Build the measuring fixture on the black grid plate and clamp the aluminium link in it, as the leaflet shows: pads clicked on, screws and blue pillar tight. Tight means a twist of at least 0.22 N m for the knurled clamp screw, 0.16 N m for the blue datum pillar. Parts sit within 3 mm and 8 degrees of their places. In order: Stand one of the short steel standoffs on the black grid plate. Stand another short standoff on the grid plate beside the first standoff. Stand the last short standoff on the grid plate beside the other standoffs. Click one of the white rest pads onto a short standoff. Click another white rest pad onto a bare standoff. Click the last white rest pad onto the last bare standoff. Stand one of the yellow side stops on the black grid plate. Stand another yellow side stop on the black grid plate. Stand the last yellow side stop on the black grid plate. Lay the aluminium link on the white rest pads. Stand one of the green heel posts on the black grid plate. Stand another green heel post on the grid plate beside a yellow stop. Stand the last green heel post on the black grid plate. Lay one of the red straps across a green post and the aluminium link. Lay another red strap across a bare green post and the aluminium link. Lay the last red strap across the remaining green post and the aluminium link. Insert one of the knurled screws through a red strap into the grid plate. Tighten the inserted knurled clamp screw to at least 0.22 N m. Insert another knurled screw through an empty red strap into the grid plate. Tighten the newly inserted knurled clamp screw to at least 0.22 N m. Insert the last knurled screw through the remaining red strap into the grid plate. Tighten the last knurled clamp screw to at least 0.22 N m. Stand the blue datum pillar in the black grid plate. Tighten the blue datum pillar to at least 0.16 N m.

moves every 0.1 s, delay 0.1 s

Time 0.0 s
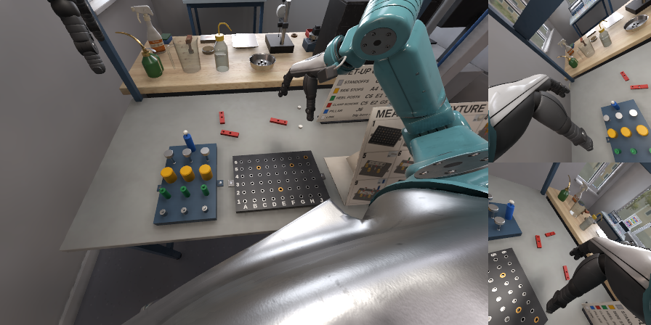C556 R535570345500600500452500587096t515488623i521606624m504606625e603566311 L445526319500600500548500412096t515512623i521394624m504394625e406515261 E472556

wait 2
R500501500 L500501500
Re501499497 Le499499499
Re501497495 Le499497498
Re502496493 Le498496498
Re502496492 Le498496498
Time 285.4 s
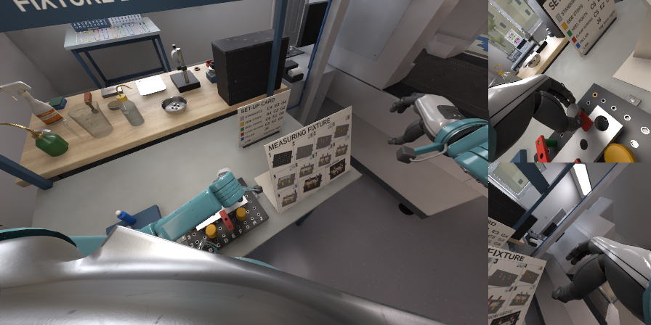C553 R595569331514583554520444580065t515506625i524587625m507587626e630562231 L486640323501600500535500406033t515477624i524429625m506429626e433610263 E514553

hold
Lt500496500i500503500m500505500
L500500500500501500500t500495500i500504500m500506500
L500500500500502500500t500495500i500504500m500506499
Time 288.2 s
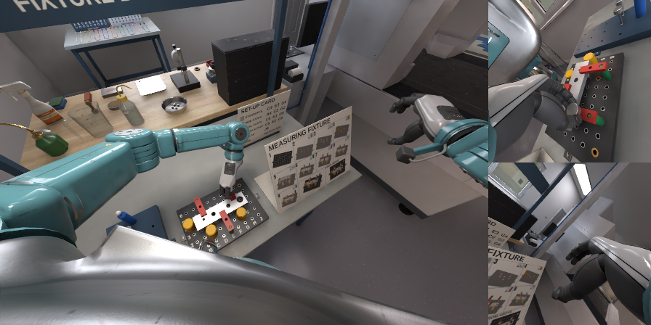C553 R595569331514583554520444580065t515506625i524587625m507587626e630562231 L486641323500600500526500597022t516472624i523434625m506435625e438574313 E514553

L500498500500517501500
hold
hold
L499498500500499500500t499487497m500507498
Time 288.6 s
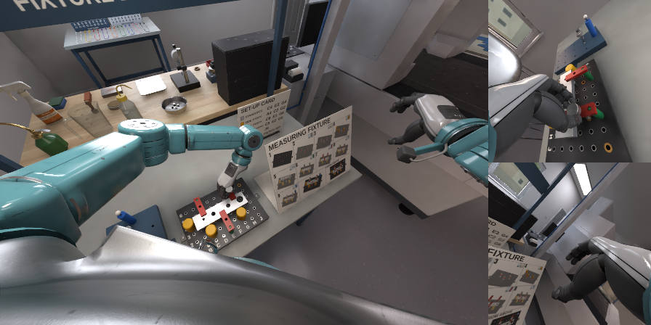C553 R595569331514583554520444580065t515506625i524587625m507587626e630562231 L486641323500600500558500582022t516472624i523434625m506435625e444570315 E514553

L499499500500494500500t499494499i500502500m500503499
L499499500500476500500t501500500i500499500m500500499
L500499499500456500500t501501500m500499500
L500499499500446500500t501501500i500498500m500499500e464506493
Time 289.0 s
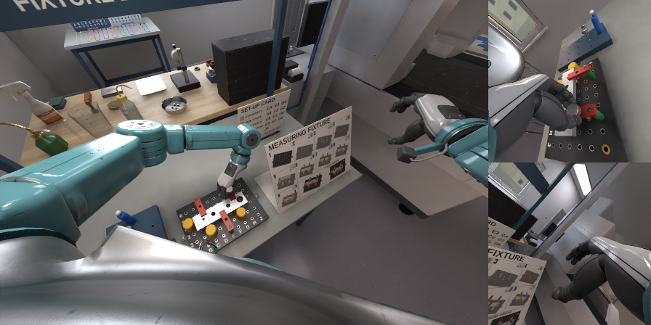C553 R595569331514583554520444580065t515506625i524587625m507587626e630562231 L486641323500600500545500589024t515473625i524434625m506434626e442570315 E514553

L500500500500444500500t501501500i500498500m500498500
L500500500500444499500t501502500i500497500m500497500
L500501500500443499500i500499500e450504483
L500500500500443499500
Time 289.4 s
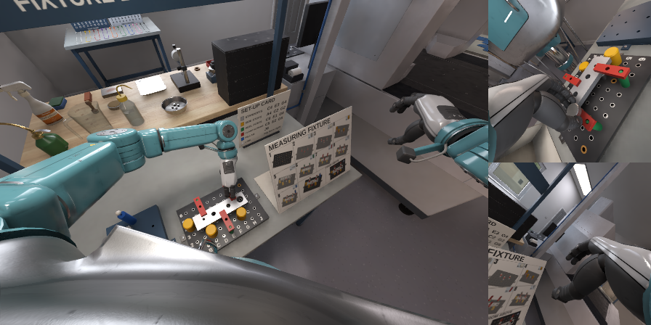C553 R595569331514583555520444580065t515506625i524587625m507587626e630562231 L486641323500600500468500595029t516475625i524431625m506432625e426574311 E514553

L500500500500444499500t499501500i500499500m500499500
L500501499500445499500
L500501499500446500500
L500500499500447499500e471507473
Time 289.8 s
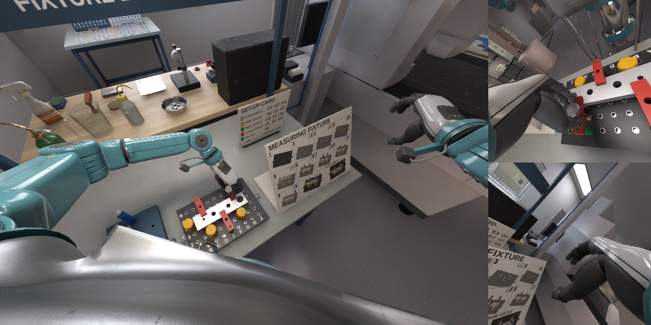C553 R595569331514583555520444580065t515506625i524587625m507587626e630562231 L486641323499600500405499532032t515476625i524430625m506430626e403574300 E514553

L502499498500449499500e480524463
L502500498501448499500e492539454
L501500499501445500500
L500500501501443500500e514542458
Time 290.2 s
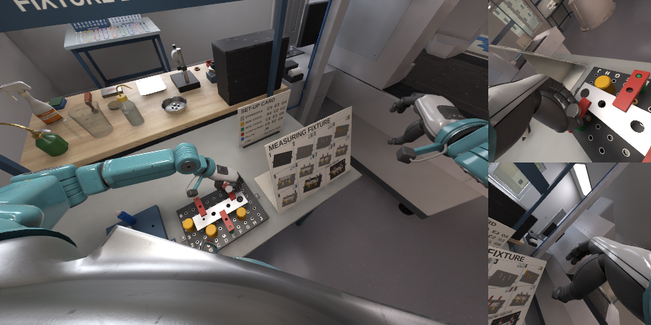C553 R595569331514583555520444580065t515506625i524587625m507587626e630562231 L486641322499600499409499458032t515477625i524430625m507430626e399586284 E514553

L500499502502443500500
L500499501502443500500
L501499500502444500500
L501499499501459500500
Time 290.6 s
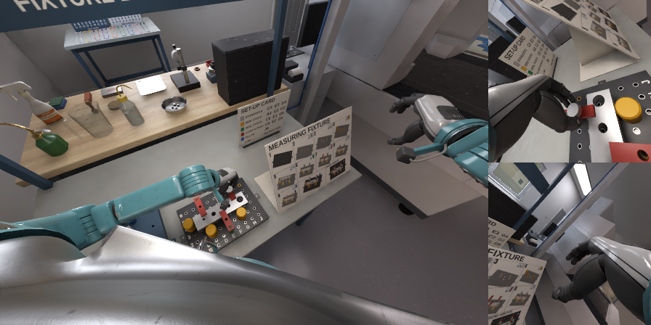C553 R595569331514583554520444580065t515506625i524587625m507587626e630562231 L486641323501600499469499405032t515477625i523430625m507430626e414603269 E514553

L500499499501481501500
hold
hold
L501500500500501500500t500498500m500502500
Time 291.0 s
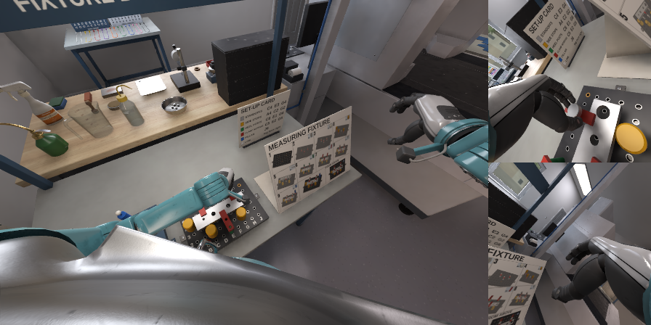C553 R595569331514583554520444580065t515506625i524587625m507587626e630562231 L486641323500600500495500400032t515477625i524430625m507430626e419606267 E514553

Lt500494500i500504500m500506500
L501500500500502500500
L500500500t500499500i500504501m500506500
L500500500500503500500i500504500m500501499
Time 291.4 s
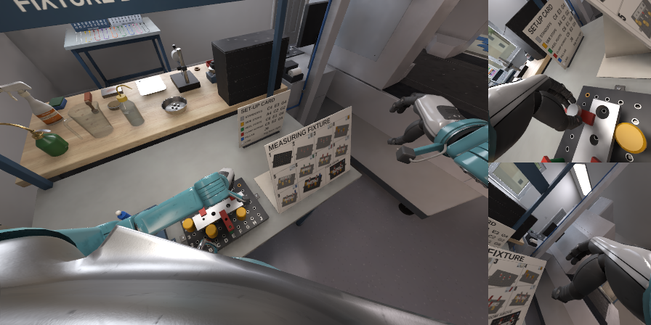C553 R595569331514583555520444580065t515506625i524587625m507587626e630562231 L486641323500600500493500400025t515474625i524433625m506434626e419606267 E514553

L500500500500507500500i500505500
L500501500500525500500t500497499i500502499m500502499e473485513
L500501500500544500500t500491498i500503499m500505499
L499501499500554500500t500486496i499505498m500508498
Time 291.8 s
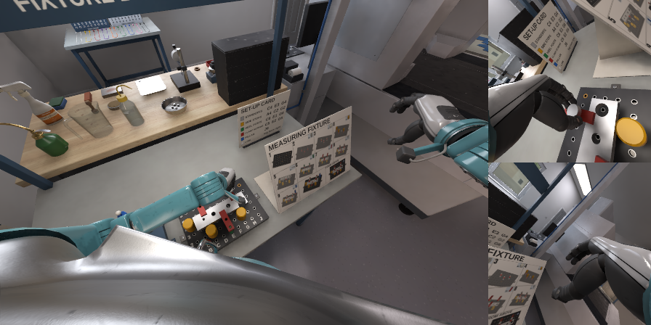C553 R595569331514583554520444580065t515506625i524587625m507587626e630562231 L486641323500600500477500403025t516475625i524435626m507434625e414603269 E514553

L499500499499556500500t500482495i499508498m499509497
L499500500499555500500
L499500500499554499500e487460539
L499500500499552499500m500509497e498458544
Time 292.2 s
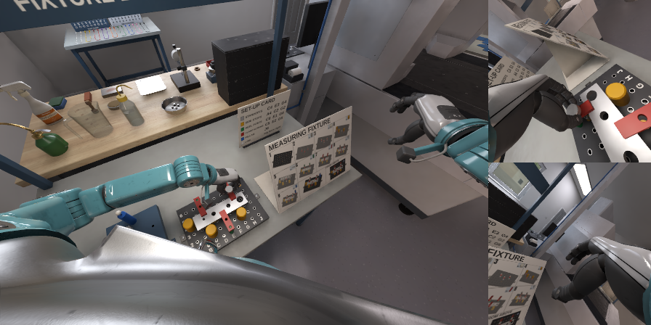C553 R595569331514583555520444580065t515506625i524587625m507587626e630562231 L487641322499600500410499456022t516473624i524436625m506435625e399583287 E514553

L499500501499551499500e509463543
L499500502499551500500
L499500502500554500500
L500500501500556499500
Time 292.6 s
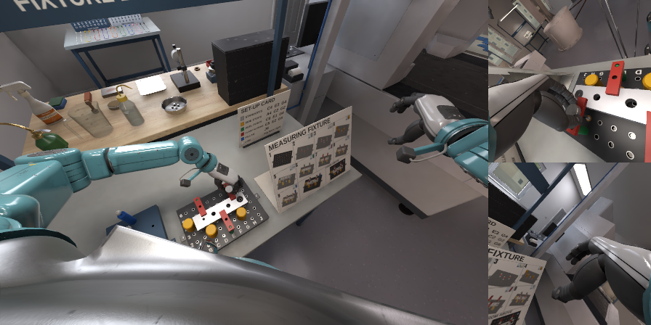C553 R595569331514583554520444580065t515506625i524587625m507587626e630562231 L486641323499600500402499520022t517472624i524436625m506435625e402574299 E514553

L500500501500557500500
L500500501500556500500t498484496e548496524
L501500501500556501500
L501500501500557501500
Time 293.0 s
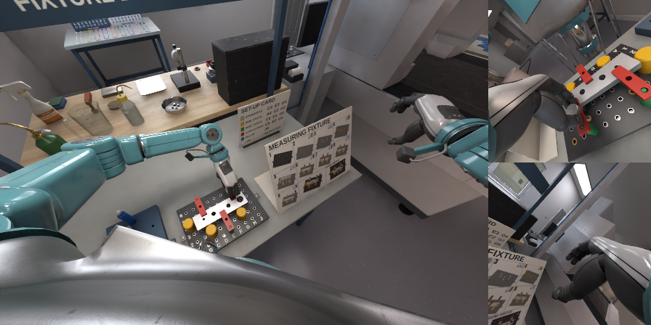C553 R595569331514583554520444580065t515506625i524587625m507587626e630562231 L486641323501600500455500589022t517472624i524436625m506435626e424574311 E514553

L501500501500557501500
L501500500500556501500
L501499500500555501500e535490508
L501499500500540501500
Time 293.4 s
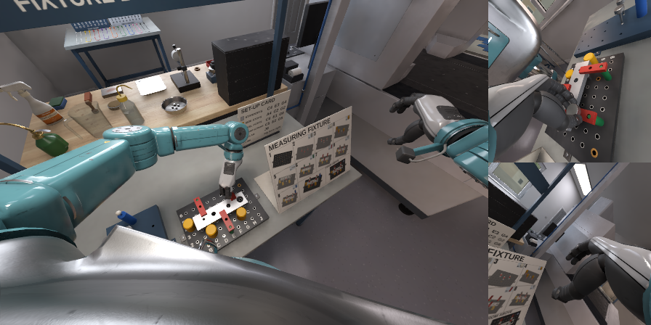C553 R595569331514583554520444580065t515506625i524587625m507587626e630562231 L486641323501600500525500597022t517472624i524436625m506435626e438572314 E514553

L501500500500519501500
Lt497485496
L501499499500501500500
hold
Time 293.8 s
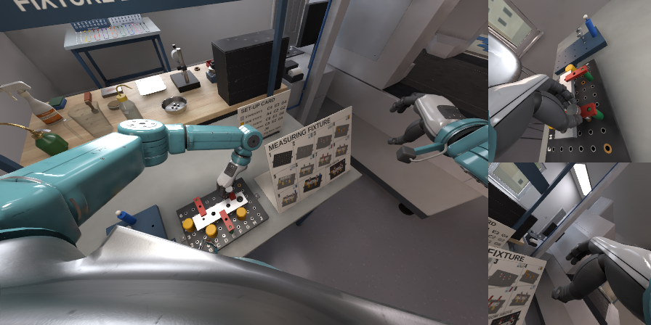C553 R595569331514583554520444580065t515506625i524587625m507587626e630562231 L486641323500600500558500582022t516472625i524436625m506435626e444570315 E514553

Lt498487496i499506498m500508497
L501500499500499500500t499494499i499502499m500504499
L501500499500498500500t500501500i500499500m500499500
L501500499500483500500t500501500i500499500
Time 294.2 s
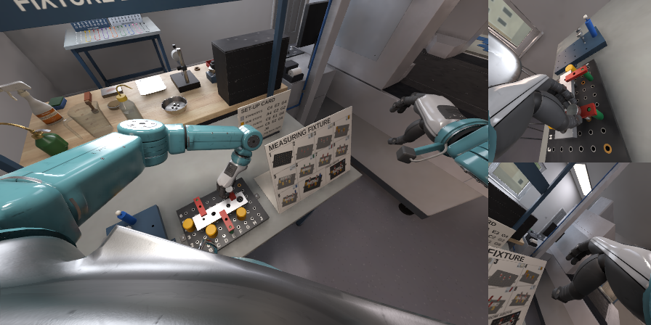C553 R595569331514583554520444580065t515506625i524587625m507587626e630562231 L486641323500600500557500582023t516473625i524436625m506435626e444570315 E514553

L501500499500462500500t500501500i500499500m500498500
L500500500500448500500t500502500i500498500m500498500
L499500501500445500500t500504500i500496500m500496500e460506491
L499500500500445499500i499495500m500496500
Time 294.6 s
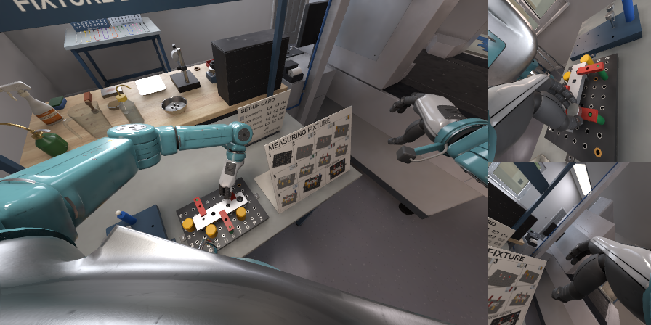C553 R595569331514583554520444580065t515506625i524587625m507587626e630562231 L486641323500600500504500600028t516476625i524433625m506432626e432573313 E514553

L500500500500445499500t499501500
L500500500500445500500i500499500e452503482
L500500500500444500500
L499500500500444499500
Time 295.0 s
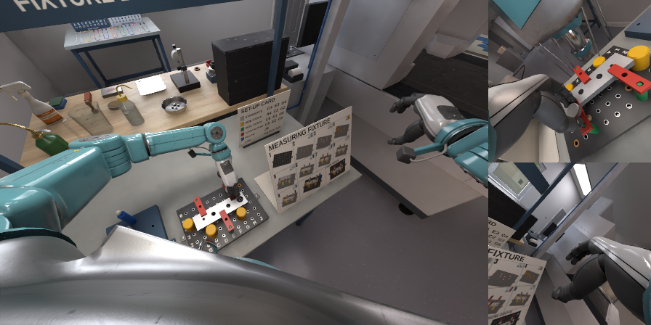C553 R595569331514583554520444580065t515506625i524587625m507587626e630562231 L486641323499600500431499572034t515478625i524429626m506429626e413574305 E514553

L499500499500445499500
L500500499500446499500e468508470
L502500498501447499500e478524461
L501500499501448500500e489536455
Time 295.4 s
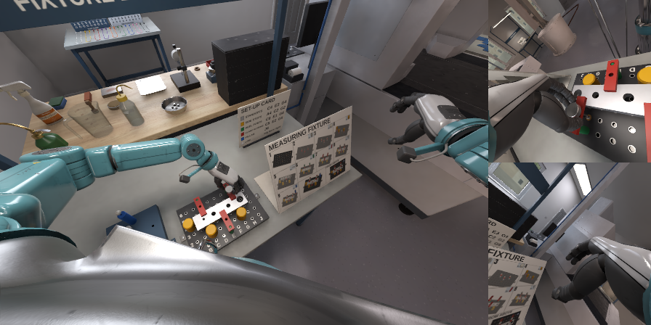C553 R595569331514583555520444580065t515506625i524587625m507587626e630562231 L486641323499600499400499500033t515477625i524429625m506429626e400579293 E514553

L500500500501448500500
L500500501501446500500
L501500501502445500500
L500500501502444500500
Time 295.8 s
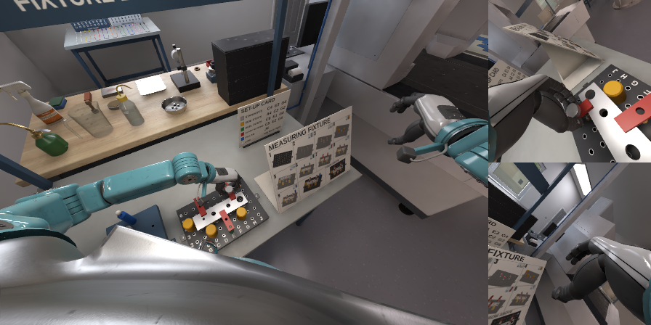C553 R595569331514583554520444580065t515506625i524587625m507587626e630562231 L486641323500600499428499430033t515477625i524429625m506429626e403594277 E514553

L500499500501444501500
L500499500501456501500
L500499499501477501500
hold
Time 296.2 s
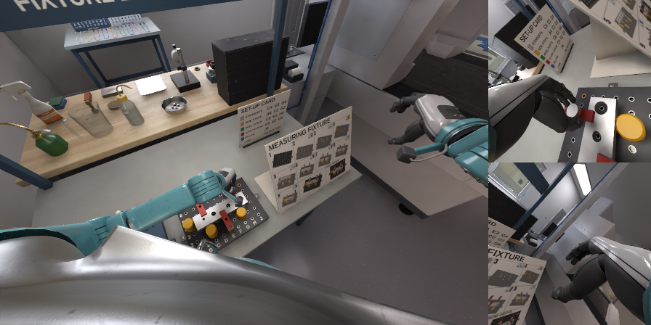C553 R595569331514583554520444580065t515506625i524587625m507587626e630562231 L486641323501600500489500401033t515477625i524429625m506429626e417605268 E514553

L500500500
hold
hold
hold
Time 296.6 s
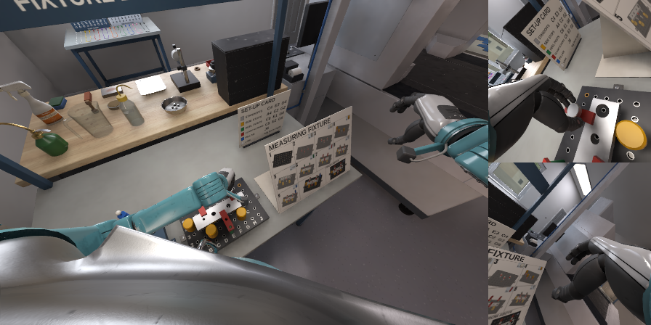C553 R595569331514583554520444580065t515506625i524587625m507587626e630562231 L486641323500600500491500400033t515477625i524429625m506429626e418605268 E514553

hold
L500501500
hold
L501500500
hold
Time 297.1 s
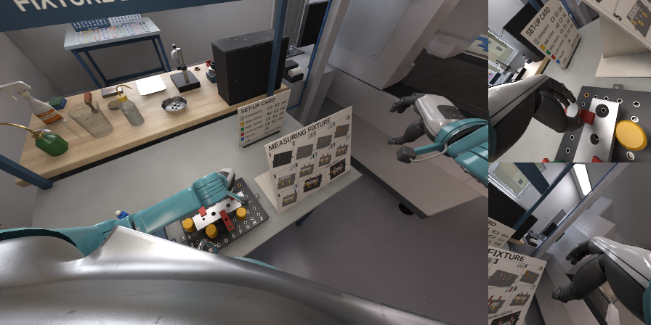C553 R595569331514583554520444580065t515506625i524587625m507587626e630562231 L486641323500600500491500400033t515477625i524429625m506429626e418605268 E514553

Lt500496500i500503500m500504500
L500500500500501500500t500493500i500506500m500506500
Lm500506500
L500500500500501500500t500499500i500506500m500506500
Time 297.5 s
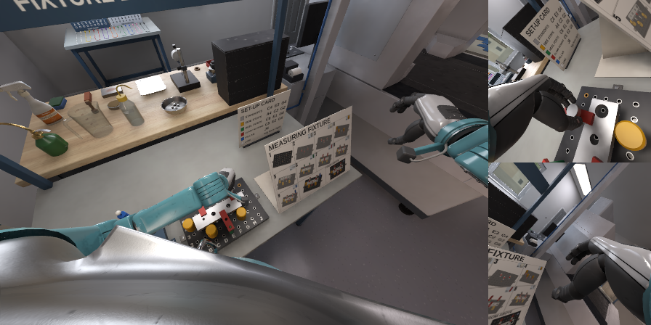C553 R595569331514583554520444580065t515506625i524587625m507587626e630562231 L487641323500600500490500400027t515475625i524432626m506432626e418605268 E514553

L500500501500502500500t500497499i499501500m500502499
L500500500500503500500t501483495i498507498m500508496
L499500500500507500500t503469488i498513495m500513493
L499500500500523500500t504461483i498518493m499518492
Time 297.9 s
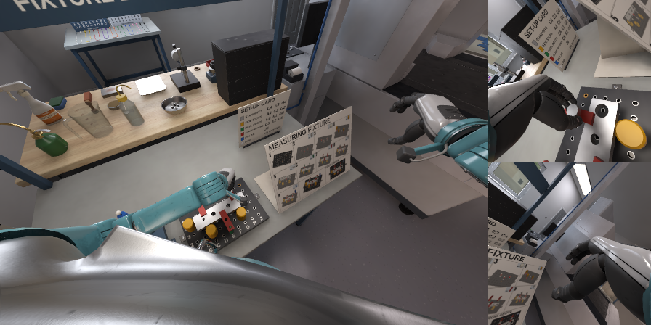C553 R595569331514583554520444580065t515506625i524587625m507587626e630562231 L487641323500600500486500401023t515473625i524436626m506435625e416604268 E514553

L500500501500540500500
L500500501500549500500
L500499501500551499500
L500499501500551499500m501517492
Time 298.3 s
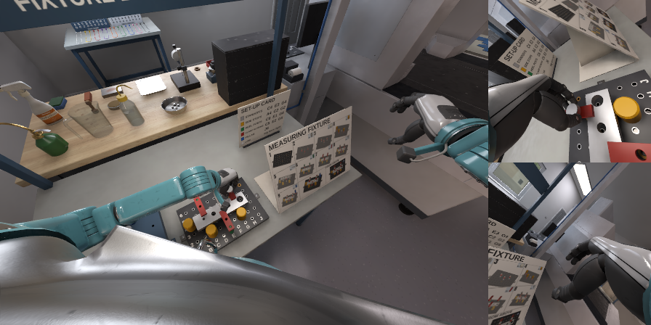C553 R595569331514583555520444580065t515506625i524587625m507587626e631562231 L487641323499600500442500419020t516471624i525437625m505436625e405596275 E514553

L500499501499551499500
L500499501499551499500
L500499501500551499500
L501499501500552500500
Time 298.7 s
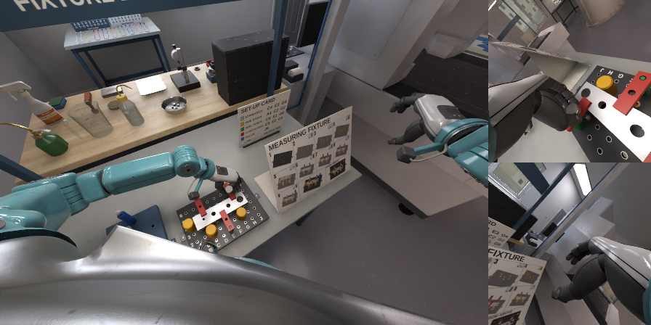C553 R595569331514583554520444580065t515506625i524587625m507587626e630562231 L486641323500600500401500488020t518471624i525437625m506436625e400580291 E514553

L501499500500549500500t500464484i496517494
L501498500499532499500
hold
hold
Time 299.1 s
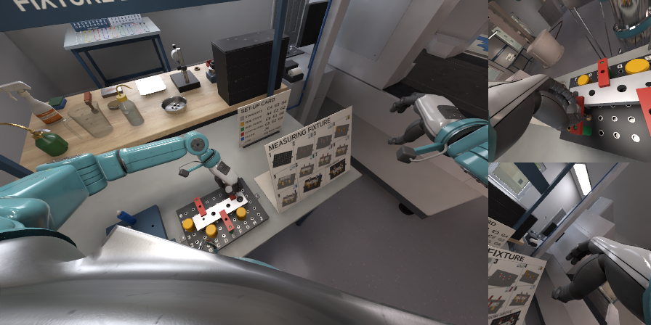C553 R595569331514583554520444580065t515506625i524587625m507587626e630562231 L486641323500600500409500542020t519471624i525436625m506436625e407580298 E514553

hold
hold
Lt497465484
L501498499
L501497499
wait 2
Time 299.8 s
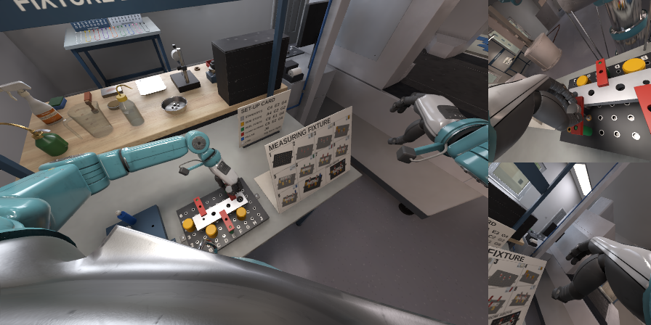C553 R595569331514583554520444580065t515506625i524587625m507587626e630562231 L486641323500600500409500542020t519471624i525436625m506436625e408580298 E514553

L501497499500520500500
L501497499500536500500
L501497499500529500500
L501497499t496465484
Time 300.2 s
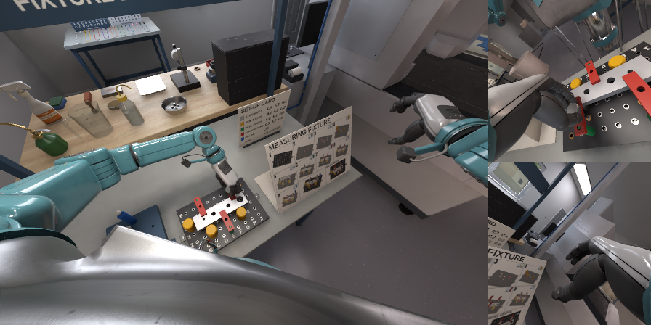C553 R595569331514583554520444580065t515506625i524587625m507587626e630562231 L486641323500600500428500569020t520471624i525436625m506437625e414579302 E514553

hold
Lt494465484m500515493
L501497499500504500500
L501497499500520500500
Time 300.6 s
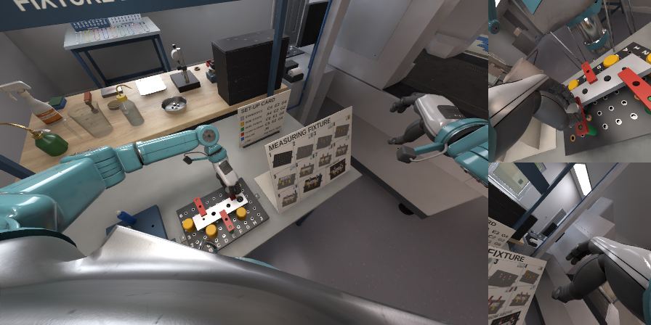C553 R595569331514583554520444580065t515506625i524587625m507587626e630562231 L486641323500600500429500571020t519471624i525436625m506437625e415579303 E514553

L501497499500535500500
L501497499500528500500t493465484
hold
L500497499500503500500
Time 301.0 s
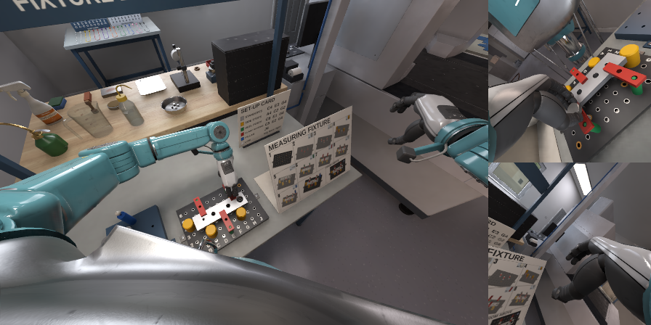C553 R595569331514583554520444580065t515506625i524587625m507587626e630562231 L486641323500600500457500590020t520471624i524435625m506437625e423579307 E514553

hold
L500497499499503500500t492465484
L500497499500513500500
L500497499500522500500
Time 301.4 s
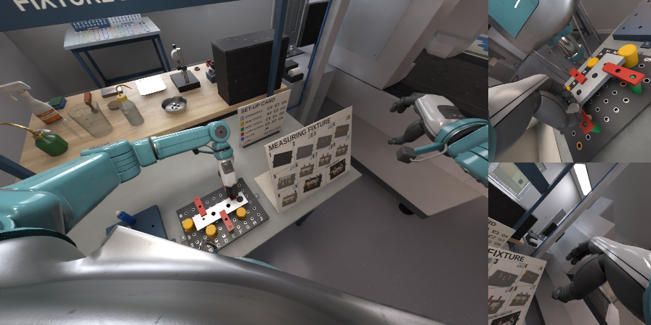C553 R595569331514583554520444580065t515506625i524587625m507587626e630562231 L487641323501600500463500593020t519471624i524435625m506437625e425578308 E514553

L500497499500518500500t491465484
hold
hold
L499497499500513500500t490465484i497519493
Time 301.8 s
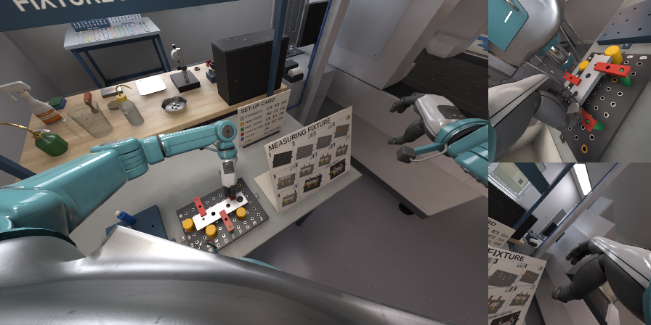C553 R595569331514583554520444580065t515506625i524587625m507587626e630562231 L487641323501600500477500597020t519471624i524435626m506437625e428578309 E514553

L499497499500523501500
L499497499500518501500
Lt489465484m500514494
L499497499500503500500
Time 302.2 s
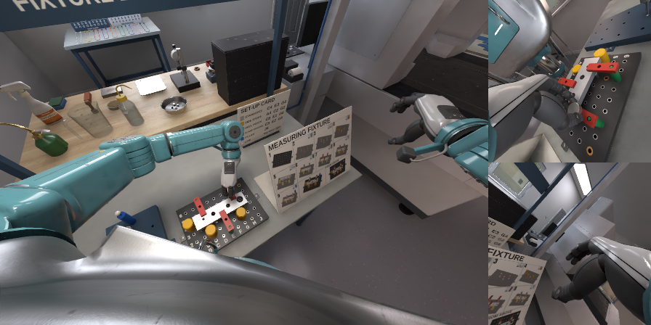C553 R595569331514583554520444580065t515506625i524587625m507587626e630562231 L487641323500600500497500600020t519471624i524435626m506438625e433577310 E514553

hold
Lt495472489i498515495m500510495
Lt496491498i499505499m500504499
Lt500501500i500499500m500499500
Lt499501500i500499500m500498500
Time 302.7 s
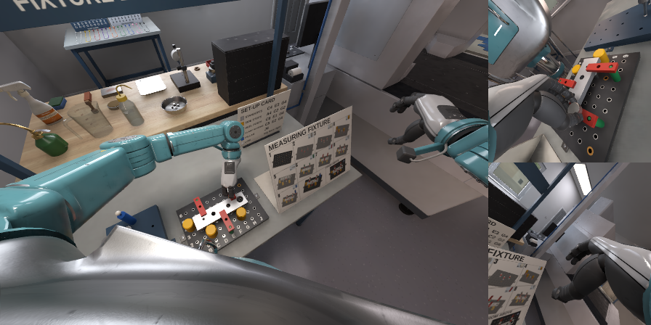C553 R595569331514583554520444580065t515506625i524587625m507587626e630562231 L487641323500600500498500600022t520472625i524434626m505437626e433577310 E514553

Lt499501500i500498500m500498500
L499500500t499501500i500498500m500498500
Lt499504499i500495499m501494499
Lt497509499i500492499m501489499
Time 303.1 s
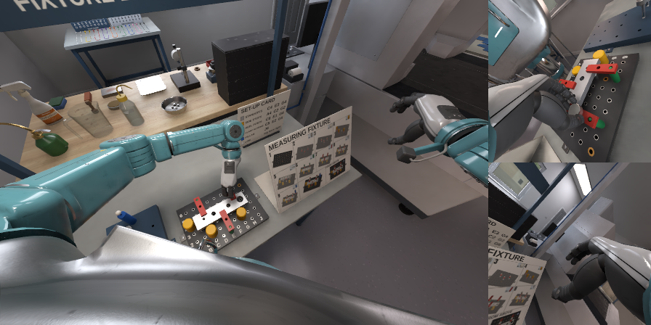C553 R595569331514583554520444580065t515506625i524587625m507587626e630562231 L487640323500600500499500600027t519475625i524432626m505434626e433577311 E514553

Lt497507500i499494500m501491500
Lt497503500m501496500
L500498500
L500489500
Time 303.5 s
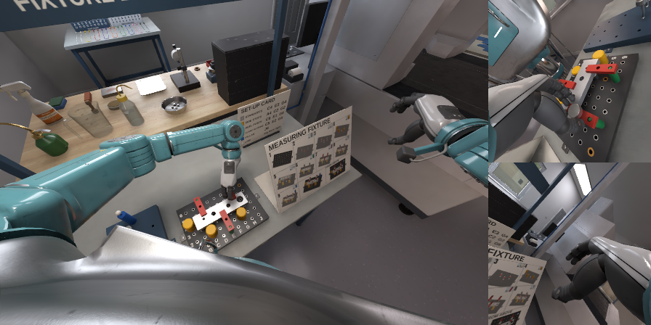C553 R595569331514583554520444580065t515506625i524587625m507587626e630562231 L486640323500600500499500600042t516482624i524425626m506425625e433577311 E514553

L500478500
L500469500
L500466500
L500477500
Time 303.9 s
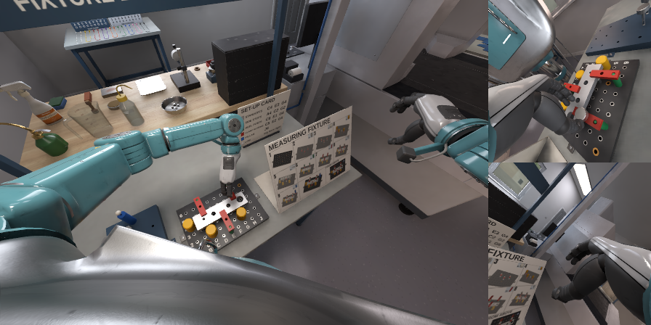C553 R595569331514583555520444580065t515506625i524587625m507587626e630562231 L487630323500600501499499600042t516481624i524425626m507425625e430573312 E514553

Le499494503
L500499500
hold
hold
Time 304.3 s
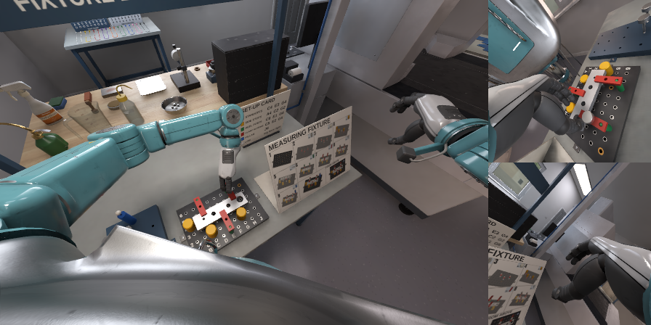C553 R595569331514583554520444580065t515506625i524587625m507587626e630562231 L486626323500600500499500600042t516481624i524425626m507425625e430571313 E514553

hold
L500501500
L500502501
hold
hold
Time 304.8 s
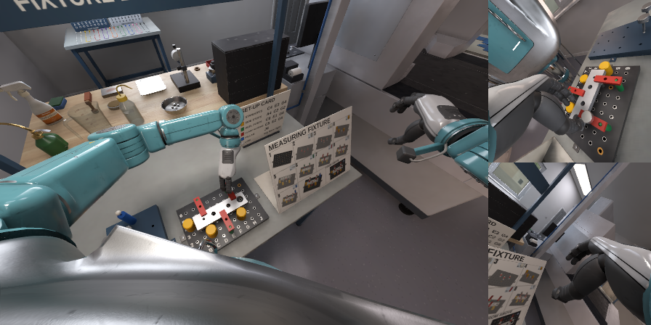C553 R595569331514583554520444580065t515506625i524587625m507587626e630562231 L486626323500600500499500600042t516481624i524425626m507425625e430572313 E514553

hold
B500499503
B499497510
B497493521
B495489533
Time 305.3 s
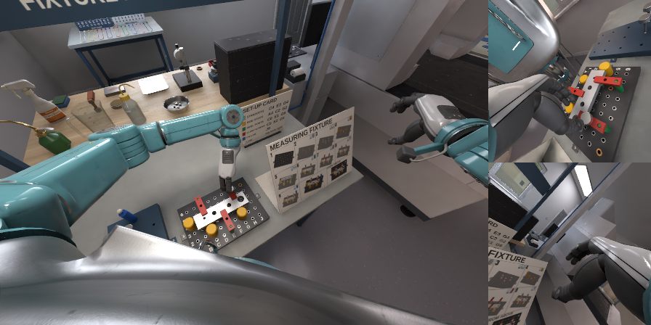C553 R595569331514583554520444580065t515506625i524587625m507587626e631562231 L486627323500600500499500600042t516481624i524425626m507425625e430572313 E514553

B494486544
B493484553
B493481560
B492479567
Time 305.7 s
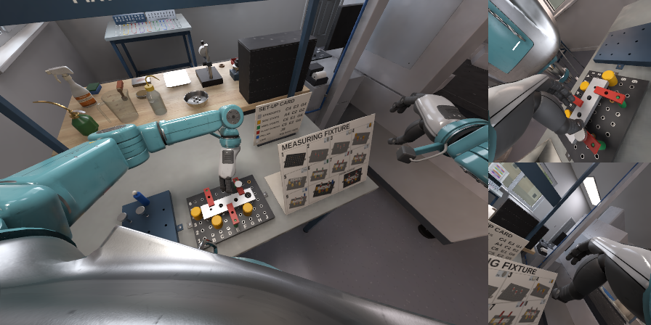C553 R595569331514583554520444580065t515506625i524587625m507587626e630562229 L486626323500600500499500600042t516481624i524425626m507425625e431572315 E514553

B491477572
L500500499 B491476576
B491475577
B491476577
